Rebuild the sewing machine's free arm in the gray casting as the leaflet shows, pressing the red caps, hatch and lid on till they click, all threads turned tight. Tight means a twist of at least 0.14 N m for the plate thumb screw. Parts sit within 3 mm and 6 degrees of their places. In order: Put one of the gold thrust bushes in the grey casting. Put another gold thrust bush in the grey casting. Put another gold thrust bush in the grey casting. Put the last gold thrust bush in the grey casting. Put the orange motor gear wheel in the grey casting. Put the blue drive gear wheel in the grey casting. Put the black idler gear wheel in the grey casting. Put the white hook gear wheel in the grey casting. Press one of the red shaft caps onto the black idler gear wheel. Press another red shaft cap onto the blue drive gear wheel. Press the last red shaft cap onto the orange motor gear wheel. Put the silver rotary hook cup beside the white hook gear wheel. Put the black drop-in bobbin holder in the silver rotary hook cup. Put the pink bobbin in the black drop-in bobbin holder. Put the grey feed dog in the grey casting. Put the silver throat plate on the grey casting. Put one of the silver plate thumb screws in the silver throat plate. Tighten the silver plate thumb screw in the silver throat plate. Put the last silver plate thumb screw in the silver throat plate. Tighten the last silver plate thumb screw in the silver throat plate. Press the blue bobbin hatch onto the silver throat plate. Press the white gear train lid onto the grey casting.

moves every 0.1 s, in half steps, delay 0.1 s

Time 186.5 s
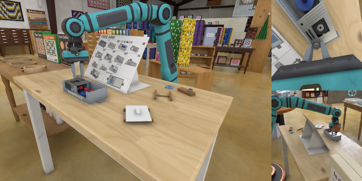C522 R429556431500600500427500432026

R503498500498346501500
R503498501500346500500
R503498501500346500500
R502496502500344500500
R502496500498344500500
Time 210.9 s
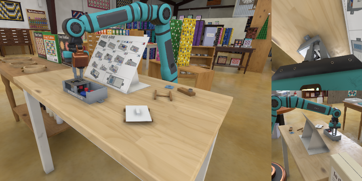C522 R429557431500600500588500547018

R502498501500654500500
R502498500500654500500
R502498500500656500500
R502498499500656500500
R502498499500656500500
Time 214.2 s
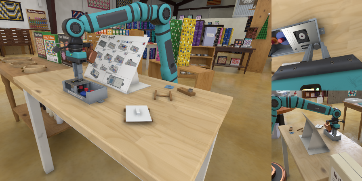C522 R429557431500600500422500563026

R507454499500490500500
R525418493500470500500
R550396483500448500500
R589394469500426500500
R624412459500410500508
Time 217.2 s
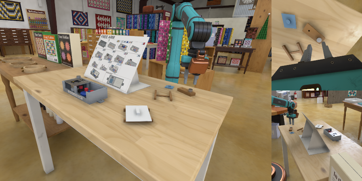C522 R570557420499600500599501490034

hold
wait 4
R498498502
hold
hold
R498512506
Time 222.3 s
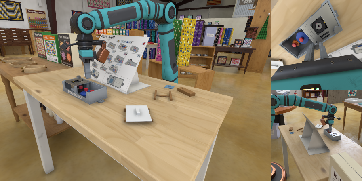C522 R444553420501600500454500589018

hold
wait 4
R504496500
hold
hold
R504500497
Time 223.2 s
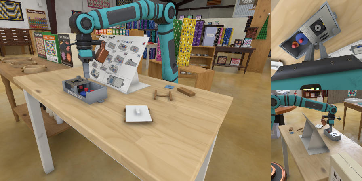C522 R444553420501600500454500589018

R504506497
R504516497
R503522499
R503518499
hold
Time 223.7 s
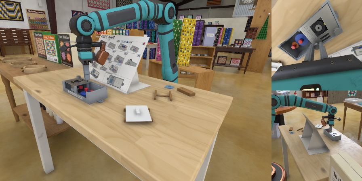C522 R444555419501600500454500589018

hold
hold
R504498502500546500500
R504500502500590500500
R504500502500630500500
R504498501500646500500
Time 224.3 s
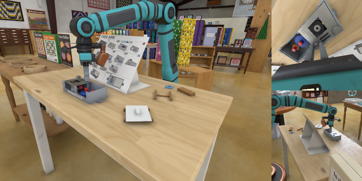C522 R444556419500600500469500595018

R504500501500652500500
R504500500500654500500
R502500501500656500500
R503498501500656500500
R503498500500658500500
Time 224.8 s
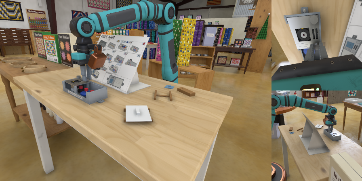C522 R444556419500600500560500580018

R503500500500656500500
R503500499500656500500
R503498499500656500500
R502498500500656500500
R502498500500656500500
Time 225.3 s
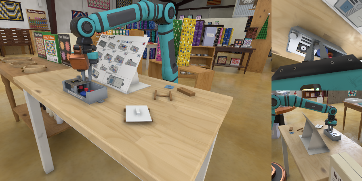C522 R444556419500600500598500482018

R502498499500656500500
R502500499500656500500
R503500500500656500500
R503500500500654500500
R502500501501654498500
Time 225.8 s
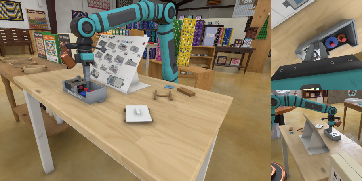C522 R444556419500600500537500407018

R502498501501654498500
R502500500500656498500
R502500500500656500500
R503500501500656500500
R503498501500656500500
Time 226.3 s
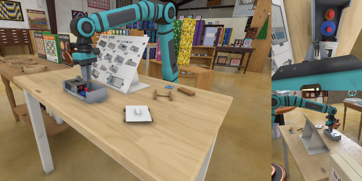C522 R444556419500600500450500414018

R501498501501656499500
R502500501501656498500
R502500501501656498500
R502498500500656500500
R502498502500634498500
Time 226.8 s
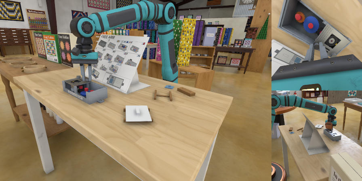C522 R444556419500600500400500497018

R502498502500592498500
R503498501499550498510
R503498501500520500508
hold
R503498501
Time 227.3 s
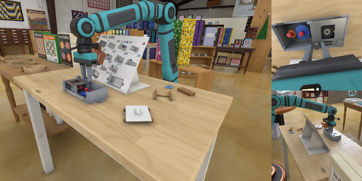C522 R444557419500600500416500554026

hold
hold
R503498501500456500500
R503496501500412500500
R501496502500372500500
R501496502500354500500
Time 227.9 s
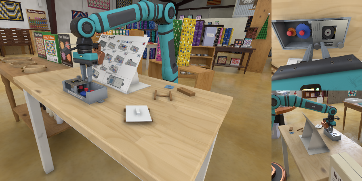C522 R444557419500600500409500541026

R502498501500348500500
R502498500500344500500
R502498500500344502500
R502498501499344502500
R502496501499344502500
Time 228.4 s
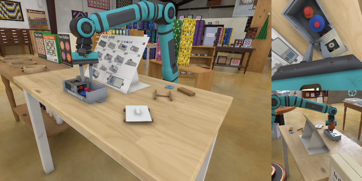C522 R444557419501600500420501440026

R503496500499344501500
R503496500498344501500
R503498501500346500500
R502498502500346500500
R502498502500346500500
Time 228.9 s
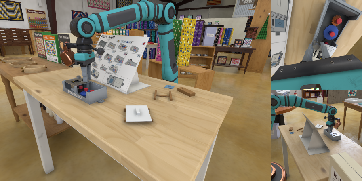C522 R444557419500600500498500400026

R502498500498344500500
R502496501498344499500
R502496501498344499500
R501496501499344501500
R503498501498346501500
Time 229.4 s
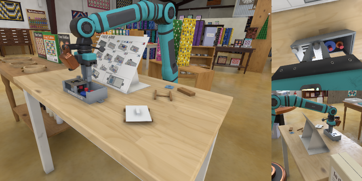C522 R444557419501600500584500445026

R503498501498346501500
R502498500500346500500
R502498500500344500500
R502498500500344500500
R502496501500344500500
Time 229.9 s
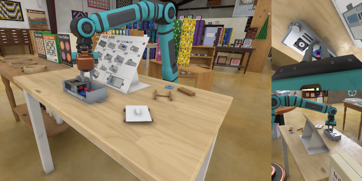C522 R444557419500600500591500541026

R502496501500344500500
R501496501500344500500
R501498502500344500500
R503498501500346500500
R502498500500366500500
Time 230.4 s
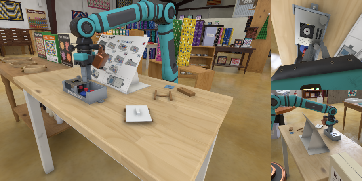C522 R444557419500600500504500600026

R502498500500408500500
R502498500500450500474
hold
hold
hold
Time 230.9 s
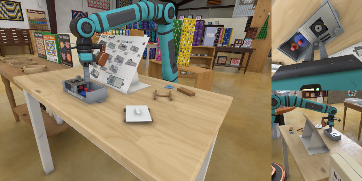C522 R444557419501600500455500589018

hold
hold
R502496501500544500500
R502496501500588500500
R502496501500628500500
R502496501500646500500
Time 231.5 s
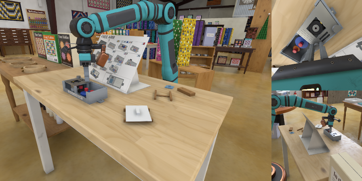C522 R444557419501600500477500597018

R502496500500652500500
R502496500500654500500
R502496500500656500500
R503496501500656500500
R503496500500656500500
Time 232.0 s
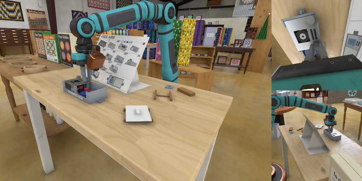C522 R444557419501600500568500573018

R503496500500656500500
R502496501500656500500
R502496501500656500500
R502496500500654500500
R502496500502654500500
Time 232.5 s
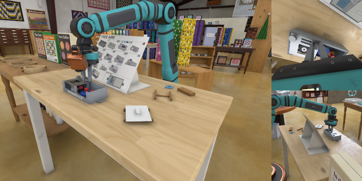C522 R444557419500600500596500471018

R502496501502654499500
R503496501502656499500
R503496500500656500500
R503496500500656500500
R502496501500656500500
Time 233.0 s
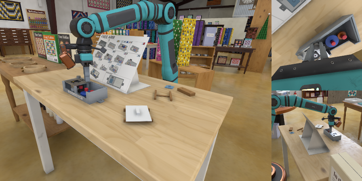C522 R444557419500600500537500407018

R502496501500656500500
R502496500500656500500
R502496500500656500500
R503496501500656500500
R503496501500654500500
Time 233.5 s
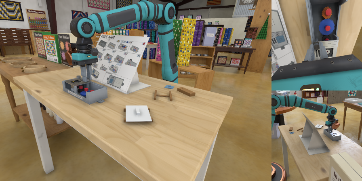C522 R444557419500600500441500419018

R503496500501654499500
R503496500501654498500
R502496501501656498500
R502496500500656498500
R502496500500636500500
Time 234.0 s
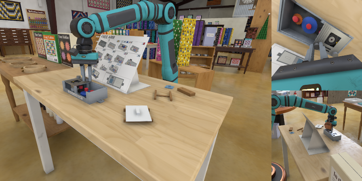C522 R444557419500600500400500506018

R502496500500594500500
R503496501500550500510
R503496501500520500508
hold
hold
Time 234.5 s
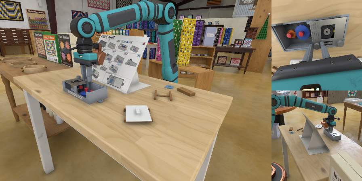C522 R444557419500600500416500554026

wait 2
R503498501500456500500
R503498501500410500500
R503498501500370500500
R503498501500354500500
R502498500500348500500
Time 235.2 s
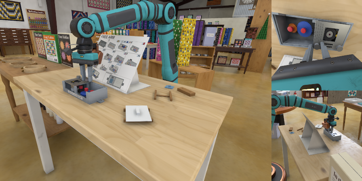C522 R444557419500600500403500524026

R502498500500346500500
R502496500500344502500
R502496501499344502500
R502496501499344502500
R501498501500346500500
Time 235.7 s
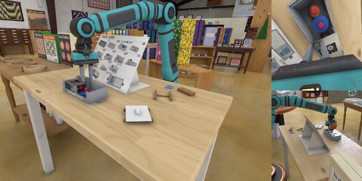C522 R444557419500600500427500432026

R501498502500346500500
R503498501500346500500
R502496502498344500500
R502496500498344500500
R502496500498344500500
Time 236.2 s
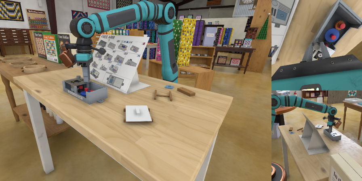C522 R444557419500600500518500402026

R502498501498344499500
R502498501500344500500
R501498501500344500500
R501498502500346500500
R503498501498346501500
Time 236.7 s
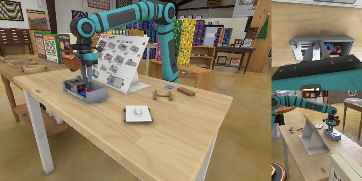C522 R444557419500600500593500463026

R502496502498346500500
R502496500498344500500
R502496500500344500500
R502498501500344500500
R502498501500344500500
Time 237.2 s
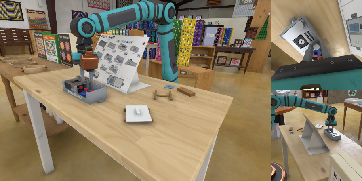C522 R444557419500600500581500559026

R503498500500344500500
R503498501500344500500
R503498501500346500500
R502496502500366500500
R502496500500408500500
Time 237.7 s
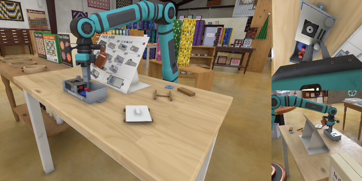C522 R444557419501600500484500599026

R502496500500450502474
hold
R502498501
R502498501500498500500
hold
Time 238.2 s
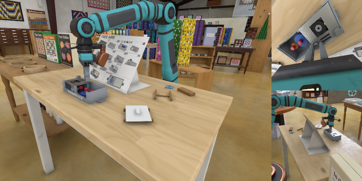C522 R444557419500600500455500589018

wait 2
R502498501500544500500
R502498501500590500500
R502498501500630500500
R502498501500646500500
R502498500500652500500
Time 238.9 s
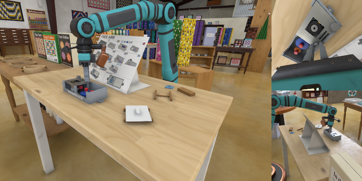C522 R444557419500600500495500600018

R502498500500654500500
R502498500500656500500
R503498501500656500500
R503498500500656500500
R502498501500654500500
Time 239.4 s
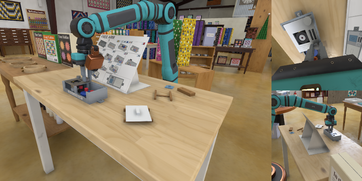C522 R444557419500600500582500558018

R502498501501654498500
R502498501501656498500
R502498500500656500500
R502498500500656500500
R502498501500656500500
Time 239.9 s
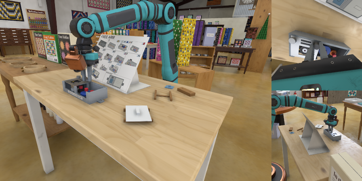C522 R444557419500600500596500472018

R503498501500656500500
R503498500500656500500
R503498500500654500500
R502498501500654500500
R502498501500654500500
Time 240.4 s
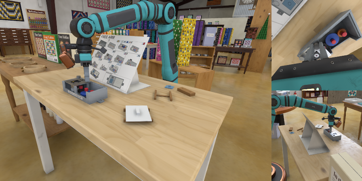C522 R444557419500600500527500404018

R502498500500656500500
R502498500500656500500
R503498501500656500500
R503498501502656499500
R503498500501656499500
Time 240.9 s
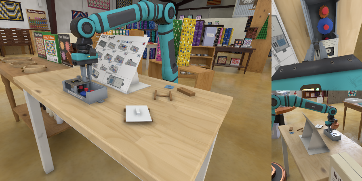C522 R444557419500600500433500425018

R503498500501656498500
R503498499501656498500
R502498500500656498500
R502498500500634498500
R502498500500592500500
